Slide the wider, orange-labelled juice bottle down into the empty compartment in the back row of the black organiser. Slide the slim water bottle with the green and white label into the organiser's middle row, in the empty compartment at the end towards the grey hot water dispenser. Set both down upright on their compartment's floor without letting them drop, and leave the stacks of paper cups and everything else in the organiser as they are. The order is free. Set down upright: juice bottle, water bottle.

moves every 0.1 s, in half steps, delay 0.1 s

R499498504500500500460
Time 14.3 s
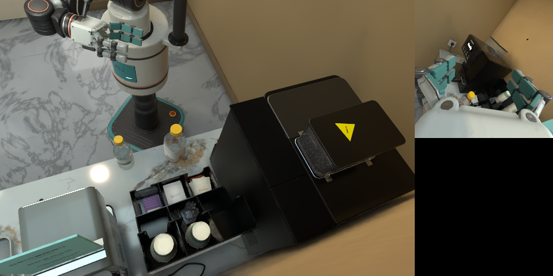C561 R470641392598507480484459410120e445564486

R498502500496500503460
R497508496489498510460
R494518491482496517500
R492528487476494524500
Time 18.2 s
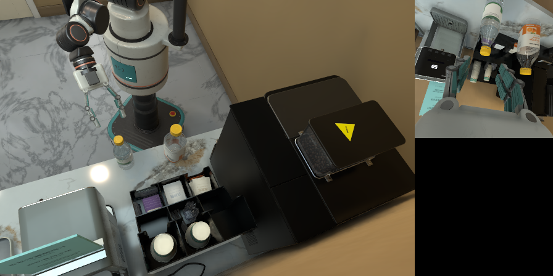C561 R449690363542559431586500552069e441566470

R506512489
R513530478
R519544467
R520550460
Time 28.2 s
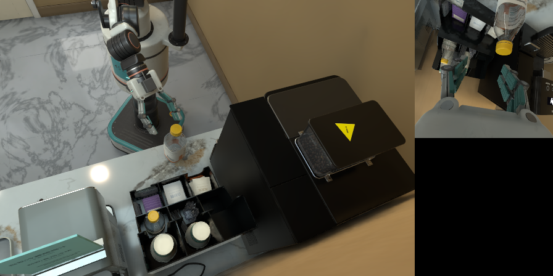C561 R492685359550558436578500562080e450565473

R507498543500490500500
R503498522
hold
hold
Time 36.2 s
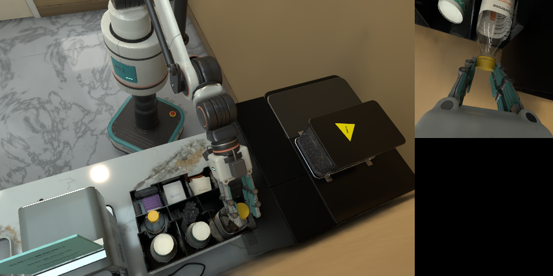C561 R546662287535558427590500544039e474584435

hold
hold
hold
hold
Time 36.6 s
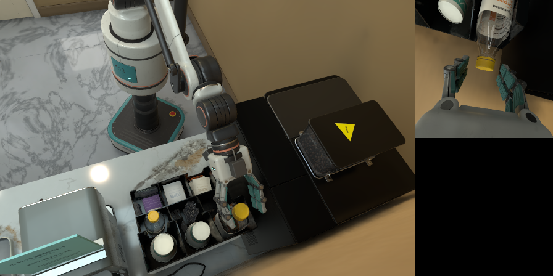C561 R546662287535558427590500544074e474584435

hold
R494496513500498500500
R487498531500494500500
R472496551500490500500
R458492564500486500500
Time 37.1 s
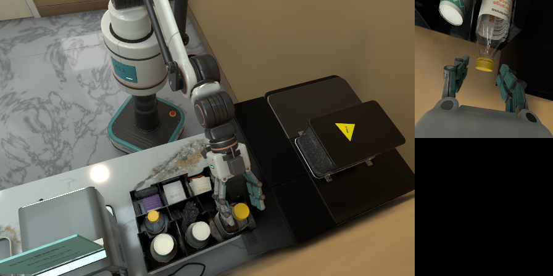C561 R545662289537558428589500546074e473582437

R444488570500480500500
R436486569502478500500
R435486563502478500500
R442486556500478500500
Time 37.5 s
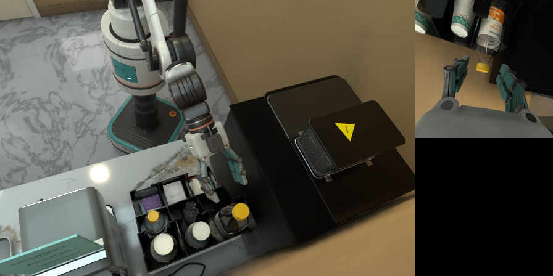C561 R535661302545558432583500555074e464574447

R453490546500482500500
R467492532500488500500
R483494519500494500500
hold
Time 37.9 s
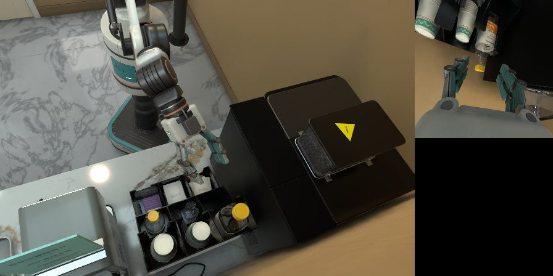C561 R523658313555558440574500567074e458570454

hold
R498496502
hold
hold
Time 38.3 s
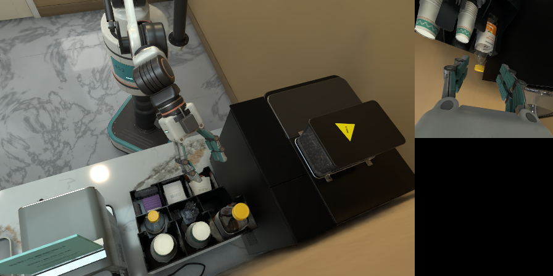C561 R522658314555558440573500568074e457570455

hold
hold
hold
hold
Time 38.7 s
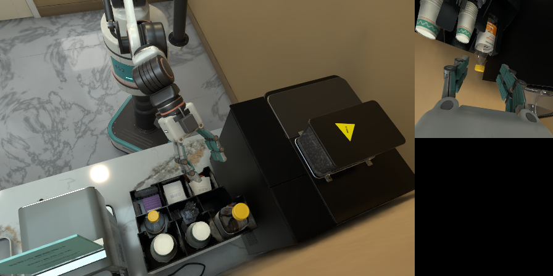C561 R522658314555558440573500568074e457570455

hold
hold
hold
hold
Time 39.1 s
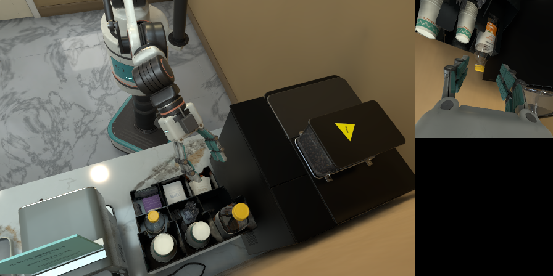C561 R522658314555558440573500568074e457570455

done
